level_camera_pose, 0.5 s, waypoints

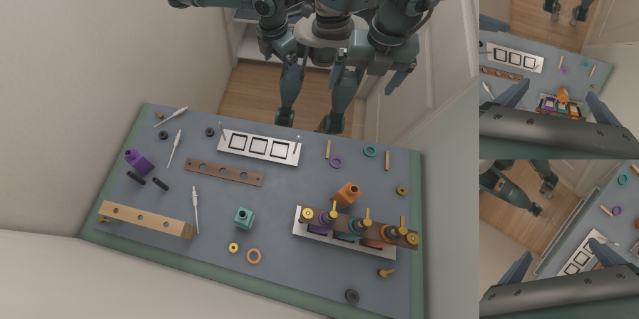R 70 535 526, 17 98 2, 55 -8 -83, 110. L 229 440 360, 0 100 0, 98 0 -22, 110. Base. Camera 783, -8 91 40, 100 9 0
R517634381517598502555492417110 L557610340500600500598500478110 B500500500

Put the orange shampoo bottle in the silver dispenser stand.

R519633380502600501554499416110
